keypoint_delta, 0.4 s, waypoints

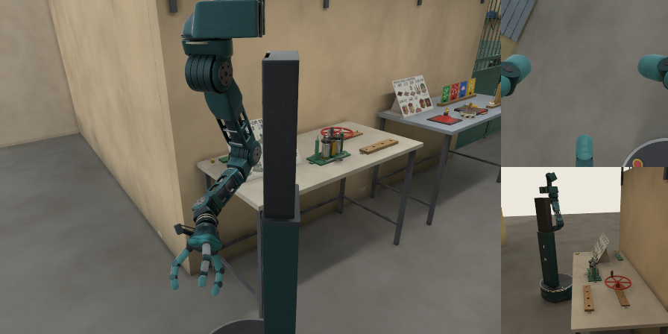R -151 627 669, -10 58 -81, -33 75 57, 102, tips 0 -59 153, 51 30 153, -51 30 152. Base. Camera 797, -1 41 91, 100 3 0

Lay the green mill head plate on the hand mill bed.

R500500501502495497499502502t500500500i500500500m501499500 B597487346
